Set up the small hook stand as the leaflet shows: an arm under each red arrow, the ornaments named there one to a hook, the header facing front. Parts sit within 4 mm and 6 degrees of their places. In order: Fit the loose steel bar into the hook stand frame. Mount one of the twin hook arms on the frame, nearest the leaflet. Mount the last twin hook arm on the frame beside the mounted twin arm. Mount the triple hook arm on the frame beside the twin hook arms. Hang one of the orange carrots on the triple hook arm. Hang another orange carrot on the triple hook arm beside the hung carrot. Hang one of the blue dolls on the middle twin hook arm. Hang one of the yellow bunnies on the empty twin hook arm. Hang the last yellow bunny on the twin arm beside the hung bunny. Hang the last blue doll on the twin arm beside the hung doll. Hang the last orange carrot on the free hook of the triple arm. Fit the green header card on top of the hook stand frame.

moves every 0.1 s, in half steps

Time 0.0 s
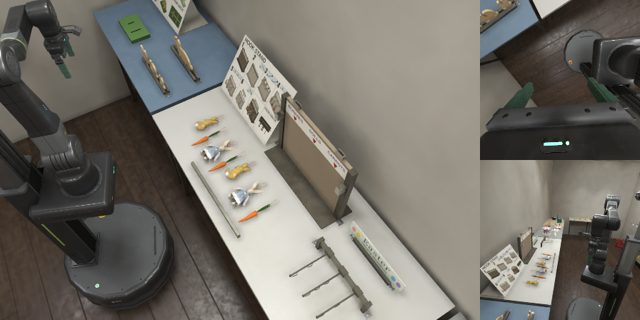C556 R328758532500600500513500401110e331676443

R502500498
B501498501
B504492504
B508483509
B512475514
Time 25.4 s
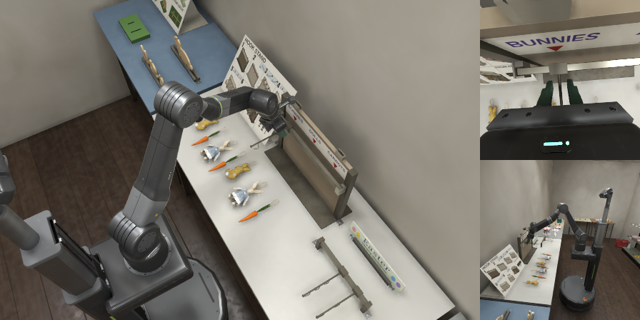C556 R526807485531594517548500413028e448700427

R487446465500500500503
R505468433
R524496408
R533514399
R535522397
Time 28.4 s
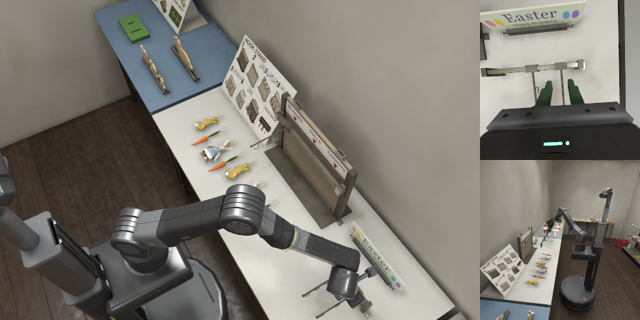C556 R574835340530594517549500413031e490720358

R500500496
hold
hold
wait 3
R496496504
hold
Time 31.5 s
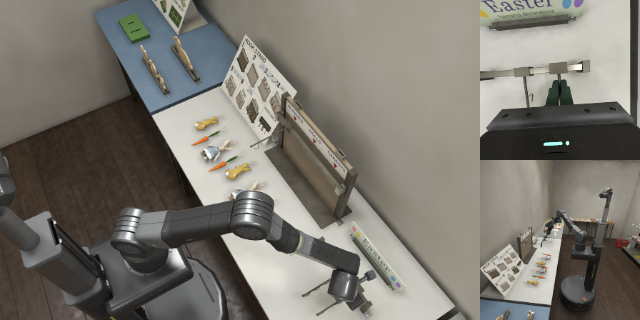C556 R576845342530594516549500413005e496728359

R483428549498500502500
R475438574496500506500
R468448588496500506500
R467454597496500506500
R467454597497500508500
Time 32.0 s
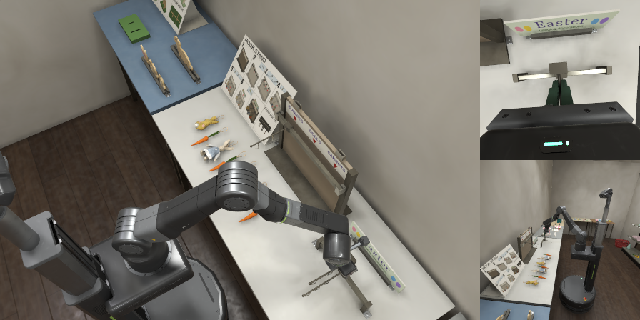C556 R570830364525596513548499413005e487714372

R467454597497500508500
R467454597497500508500
R467456597497500508500
R467456597497500508500
R465456597496500506500
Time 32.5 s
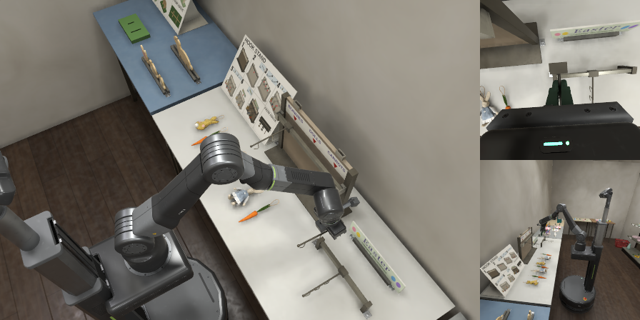C556 R561818390517598509548500412005e478705386

R467454597496500506500
R467454597497500508500
R467454597497500508500
R467456597496500506500
R467454597496500506500
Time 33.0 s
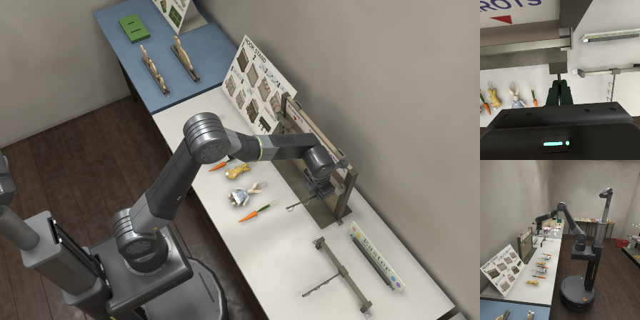C556 R553806416511599505548499412005e468700399

R467454595497500508500
R467456595497500508500
R467458597497500508500
R469462598496498506500
R475474600498498506500
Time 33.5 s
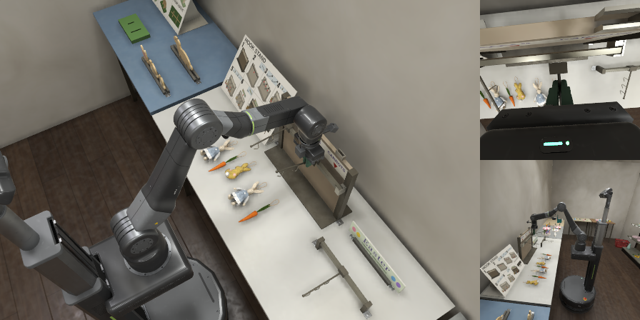C556 R544796443504600501549499413005e462700410

R483488597
R491500577500500502500
R494504551
R496502526
R499500510
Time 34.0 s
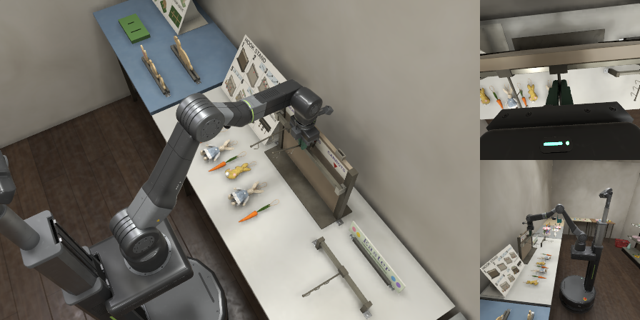C556 R543796459503600501549500413005e463705419

hold
hold
R498498498
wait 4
R500498496
hold
hold
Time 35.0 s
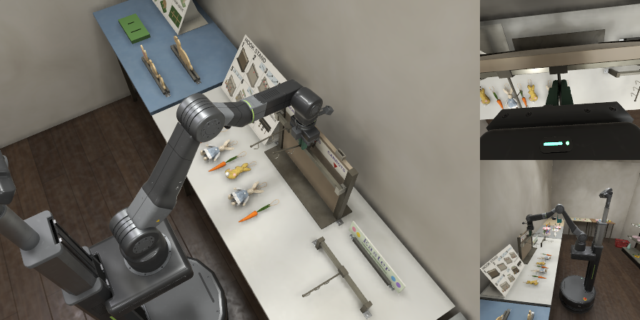C556 R543796459503600501549500413005e463705419

hold
R498508498
R498516500
R498518500
R498512498
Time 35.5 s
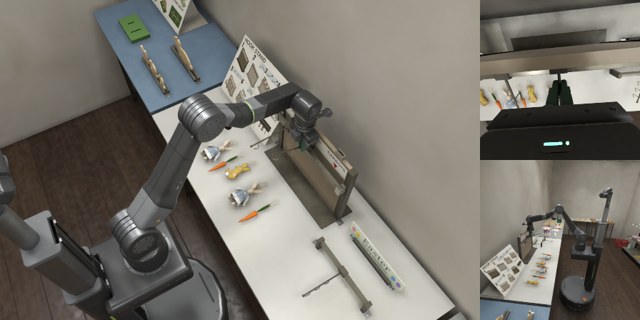C556 R543799459503600501549500413005e464706420

R494506496
R490504495502502498500
R490504495505502492500
R494506496507500485500
R496510496509498483500
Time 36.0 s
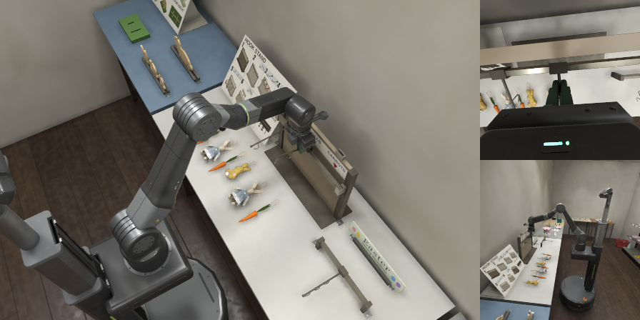C556 R541801458511599505548500412005e461703418

R496510496509500483500
R498512498509500483500
R498514498509500483500
R498516498509500485500
R498516498507500487500
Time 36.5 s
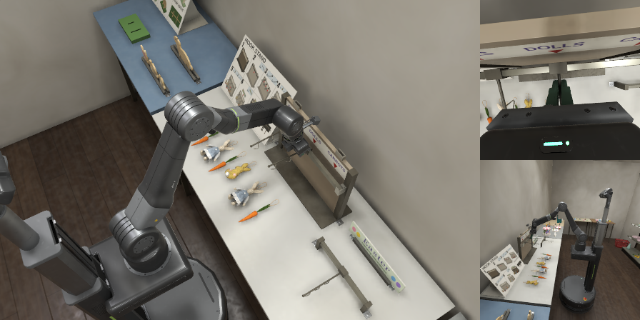C556 R541806458526596514548500413005e457699416

R500514498505500490500
R500510500505500492500
R498504498504500494500
R498502498
hold
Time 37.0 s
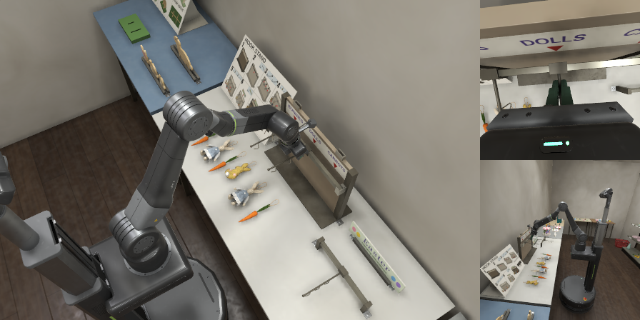C556 R541808458531594517548500413005e456698415

hold
R498500498500500500523
hold
hold
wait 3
R498494498
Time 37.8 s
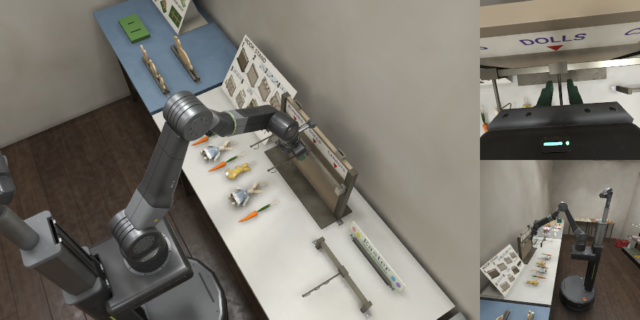C556 R541808458531594517548500413028e456698415

R489470493
R483446481500500500503
R490458451
R506490419
R521518404
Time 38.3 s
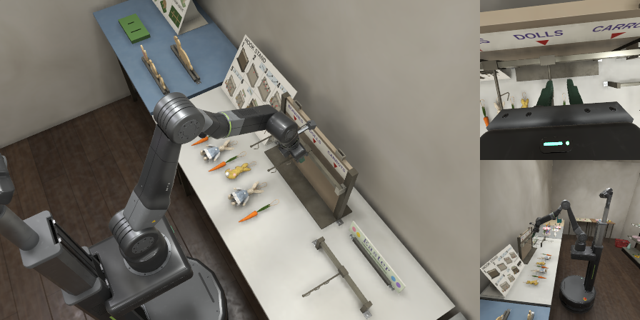C556 R539801451531594517548500413028e452693408

R525530402
R525536400
R525536400
R525536400
R525536402
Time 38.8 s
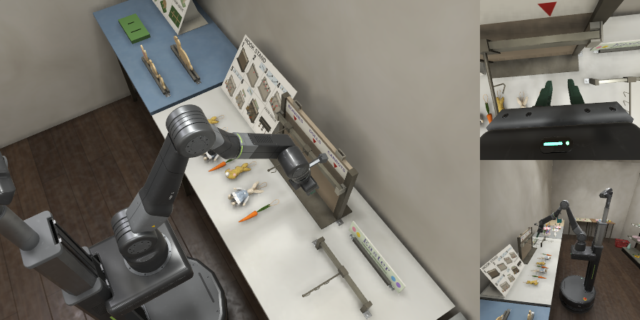C556 R547811421531594517549500413031e460695399

R525536402
R523536402
R523536402
R525534402
R525536402
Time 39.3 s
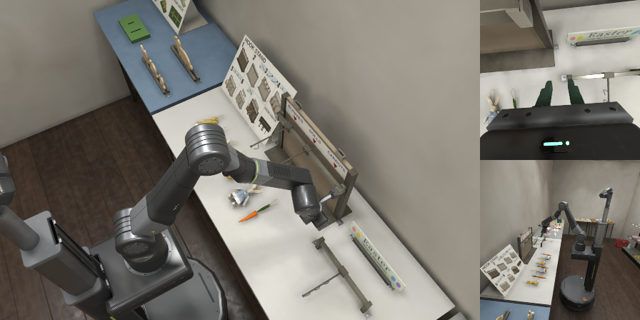C556 R554821394531594517549500413031e471700388

R525536402
R525536402
R523534402
R521532406498500502500
R522530414
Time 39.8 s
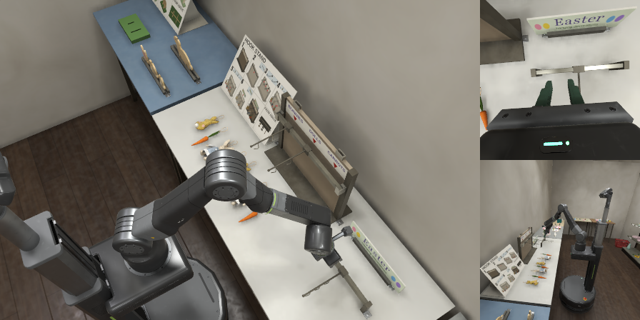C556 R561831368530594517549500413031e481708374

R517524435
R509516455
R502506476
R499502492
hold
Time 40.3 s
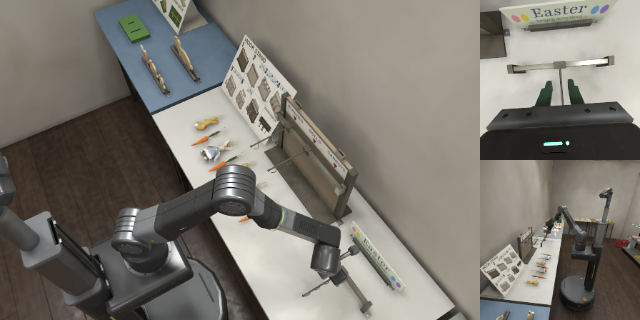C556 R564835357530594517549500413031e485713368

R498498500
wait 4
R498498502
R496498504
hold
hold
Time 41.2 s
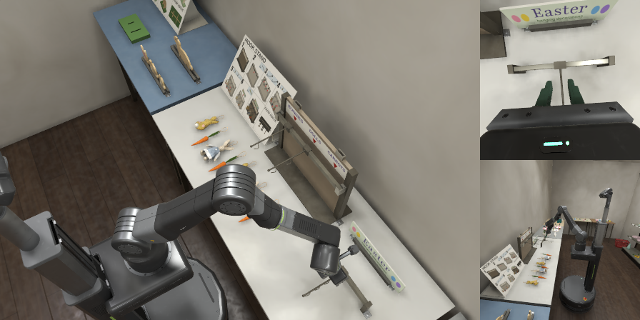C556 R564835357530594516549500413031e485713368

hold
R502520502
R504544504
R506560506
R506562506
R506552506
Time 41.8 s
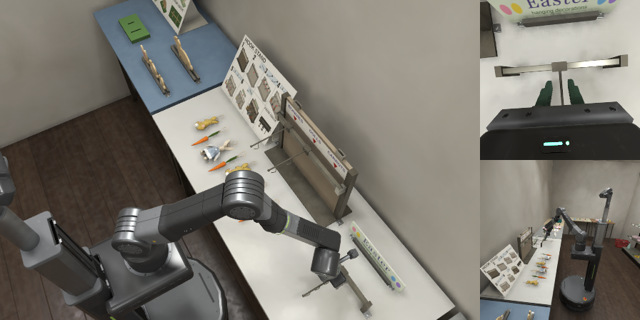C556 R566845358529594516549500413031e491720368

R504540504
R502520502500500498500
hold
hold
R498498502500500500469
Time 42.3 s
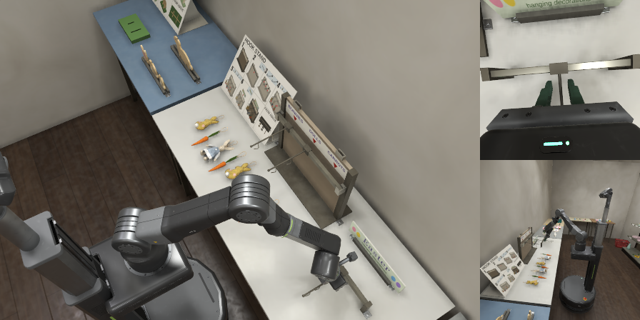C556 R567853358530594516549500413031e494724368

hold
hold
hold
hold
hold
